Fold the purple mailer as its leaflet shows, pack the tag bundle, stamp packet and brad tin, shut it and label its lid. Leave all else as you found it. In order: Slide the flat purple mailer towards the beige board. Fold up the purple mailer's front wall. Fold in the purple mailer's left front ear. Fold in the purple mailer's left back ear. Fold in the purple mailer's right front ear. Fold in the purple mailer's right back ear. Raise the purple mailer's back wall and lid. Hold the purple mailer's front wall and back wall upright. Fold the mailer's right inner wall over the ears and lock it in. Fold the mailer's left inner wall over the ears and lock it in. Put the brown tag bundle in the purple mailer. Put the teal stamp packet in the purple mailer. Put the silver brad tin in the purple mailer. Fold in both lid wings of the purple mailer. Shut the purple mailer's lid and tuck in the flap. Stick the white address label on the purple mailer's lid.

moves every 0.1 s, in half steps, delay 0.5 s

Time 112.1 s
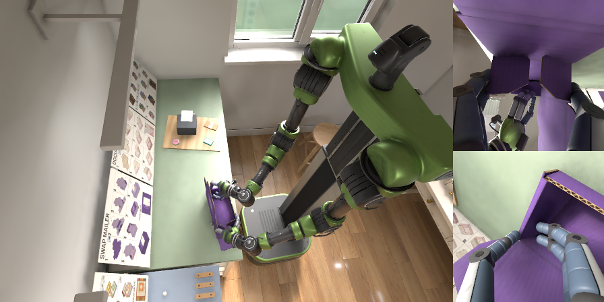C558 R510827389450584522560551438025t500478645i512521647m488521647e595758432 L527833352479559578404502472119t500574645i512438647m488436649e628758334

R503514503548492498500
R503514503548498501500
R501514502545502500500
R501514504531502499500t500503500
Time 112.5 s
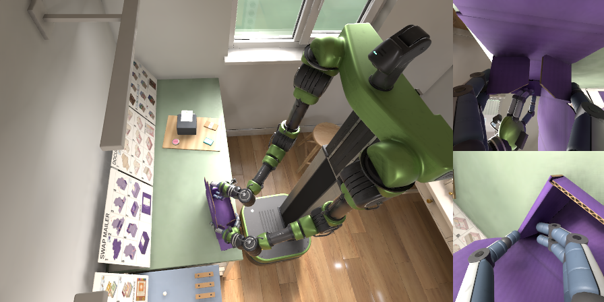C558 R511828389451583526568556453027t500477645i512521647m488521647e595758432 L527833352479559578404502472119t500574645i512438647m488437649e628758334

R501514507t500504500
R501516510506500498500t500505500
R499518511t500506499i500499499
R499522511t500507499i500499500
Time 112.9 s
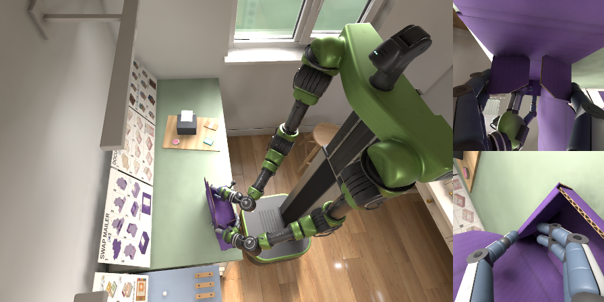C558 R511829390449573545570566473029t500475646i512522647m488521647e589756422 L527833352479559578404502472119t500574645i512438647m488437649e628758334

R499524511t500508499i500499500
R499526511t500510499
R496526511t500512499
Rt500513498
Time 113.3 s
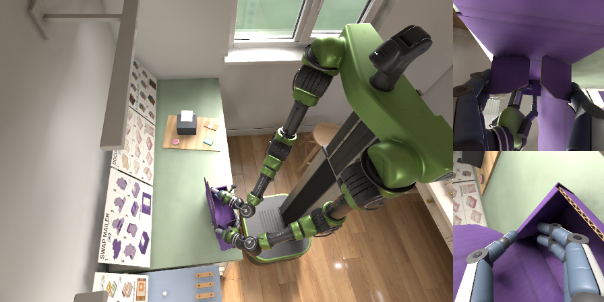C558 R511830389449568553569569479030t500474646i512522647m488521647e587754417 L527833352479559578404502472119t500574645i512438647m488437649e628758334

R495524512t500515498
Rt500517497i500501501
Rt500518497i500502501
Rt500519496
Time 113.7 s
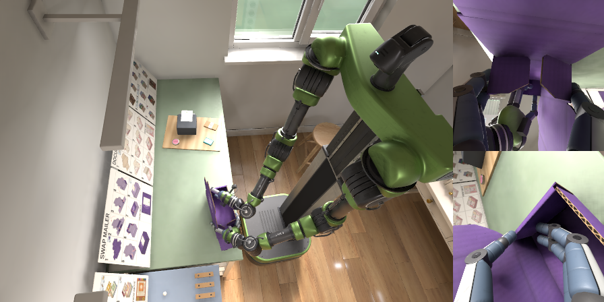C558 R512830389448567553569570480032t500471646i512520646m488521647e587754416 L527833352479559578404502472119t500574644i512438647m488437649e628758334

Rt500520496
R496520511t500521495
R498512510t500522495
R498506510482500492500t500522495i500501501
R496498511458498491500t500522495
R499494511434496491500t500522494
R501490510424496489500
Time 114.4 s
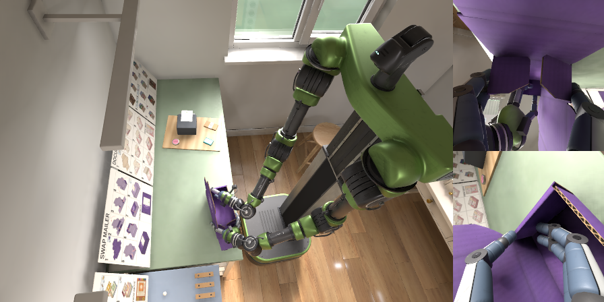C558 R512830389447566554568571480032t500472646i512521646m488521647e586754416 L527833352479559578404502472119t500574644i512438647m488437649e628758334

R504488507430506492500i500499499
R501490502452524502500
R502494499473528505500t500514495
Rt500510496
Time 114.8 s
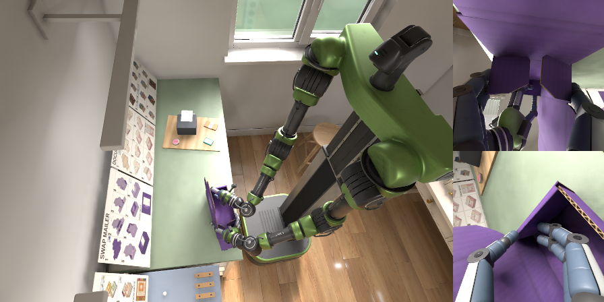C558 R511829390448573545569566472027t500477646i512522647m488521647e592757426 L527833352479559578404502472119t500574644i512438647m488437649e628758334

Rt500506497
Rt500503498
R501500502500500500500t500501499 L501498502
Rt500499500
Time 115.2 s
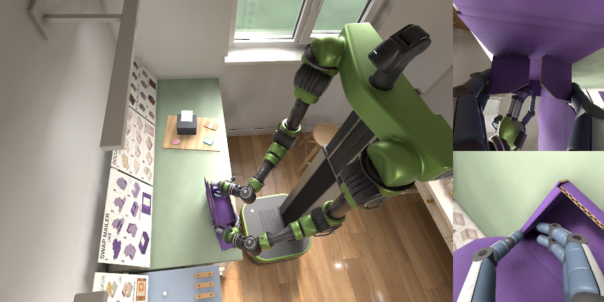C558 R511827390450585519567551447018t500486644i512521647m488521647e597758435 L527833352479559578404502472120t500574644i512438647m488437649e628758334

Rt500497501
Rt500495501
Rt500493502
Rt500493502
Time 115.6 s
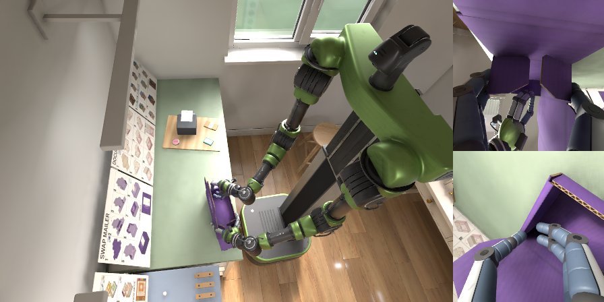C558 R511827390450585520563551442016t500488643i512521646m488521647e596758434 L527833352479559578404502472119t500574644i512438647m488437649e628758334

R501498502498504501500t500495502
R501498502497510503500t500497501 L503500500
R502498499497512503500 L503502500500498503500
R502498499t500499500
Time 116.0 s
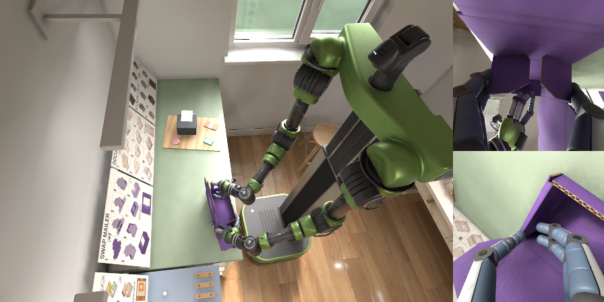C558 R510827390450585520564551442019t500485644i512521646m488521647e596758434 L527833352479559578404502472119t500574644i512438647m488437649e628758334

hold
hold
R501500502498502501500
R498500501498508501500 L497500500500504500500
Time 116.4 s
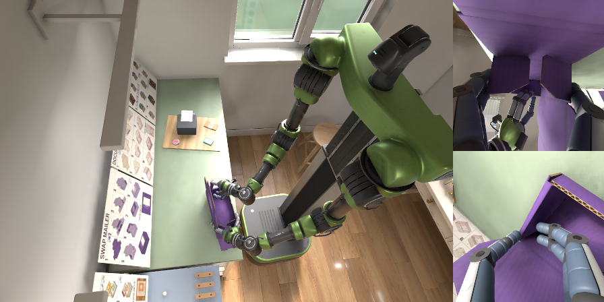C558 R510826390450584521561551440025t500479646i512521646m488521647e596758434 L527833352479559578404502472119t500574644i512438647m488437649e629758334

R498502501497514503500 L493500498500506500500
R496502501494522502500 L485500495498512501500
R496502501493530504500 L479500491498514501500
R494502500491534505500 L478500493498516501500
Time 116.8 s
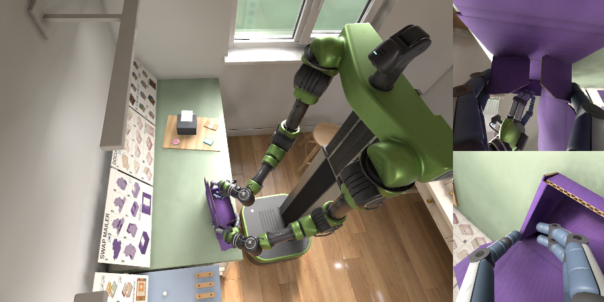C558 R511826390451584522560551438026t500478646i512521646m488521647e595758433 L527833352478559578404501471119t500574644i512438647m488437649e629758334

R496502501494534505500 L478500493500516500500
R496502501494526505500 L482500494498512501500
R498502501497518503500 L489500496498510501500
R501504502496500498500
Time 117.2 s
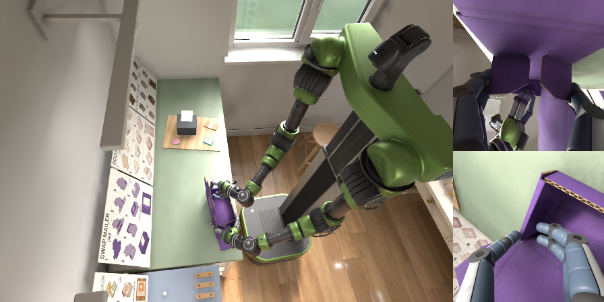C558 R510827390451584524553550432026t500478646i512521646m488521647e593757429 L525833351481559579403502475119t500574644i512438647m488437649e624758333

R506506500498486494500 L500500500
R506506500498484494500
R504504502
hold
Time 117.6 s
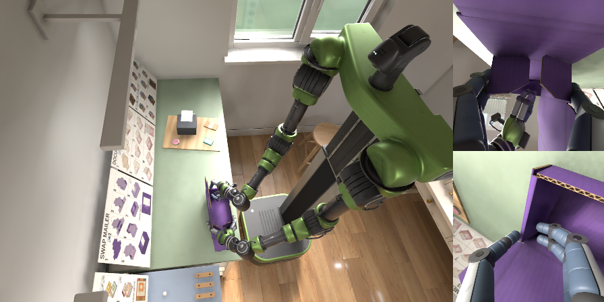C558 R509827390453584529539549422026t500478646i512521646m488521647e589756424 L522833350488559580401502483119t500574644i512438647m488437649e618758331

hold
hold
Lt500492503i500513502m500505501
Lt500497501i500504501m500502500
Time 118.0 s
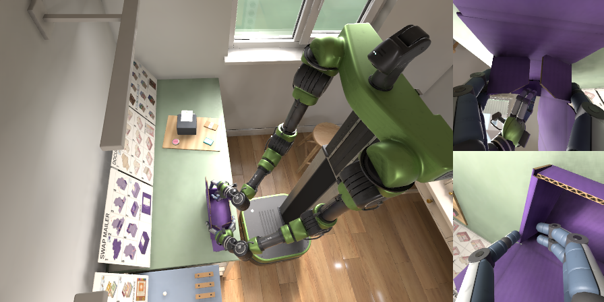C558 R509828390454585525544547423027t500477646i512521646m488521647e590757427 L521833350489559580401502485119t500574644i512438647m488437649e617758330

Lt500501500i500499500m500499500
Rt500502499 Lt500502500i500498500m500498500
Lt500502500i500497500m500497501
Li500497501
Lt500499501i500498500
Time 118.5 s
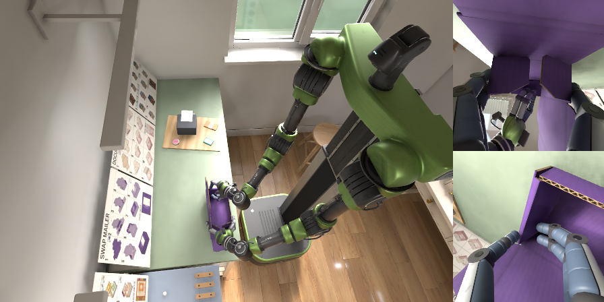C558 R509828390454585525544546423027t500477646i512521646m488521647e591757427 L521833350489559580401502485120t500574644i512438647m488437649e617758330

Rt500502500
Lt500498502m500503501
Rt500503500 Lt500497502
L502500499t500496502
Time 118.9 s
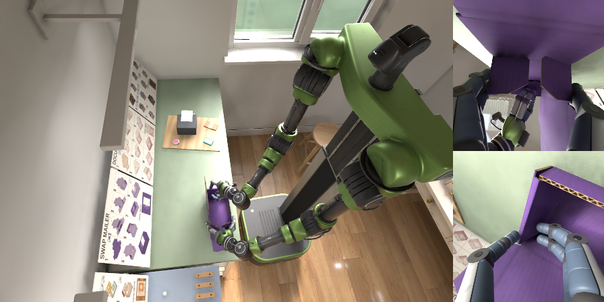C558 R509828390454585525544546423027t500477645i512521646m488521647e591757427 L521834350489559580401502485126t500579643i512434647m488432649e617758330

L503498495m500504501
L504498486t500495502
L508496469
L508496451m500503501
Ri500499501 L507500435500498500500
L502506429t500500501
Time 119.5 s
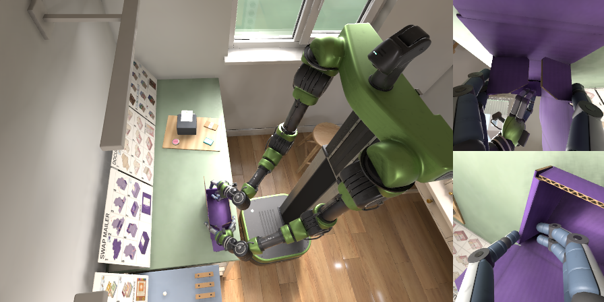C558 R509828390454585525544546423027t500477646i512521646m488521647e591757427 L521833349489559580401501485126t500579644i512433647m488431649e617758330

L479510442500498500500t500502499
Ri500499500 L455514460t500501499i500495500m500497499
L443518480i500494500m500494498
Ri500499499 L450522491t500499500m500493497
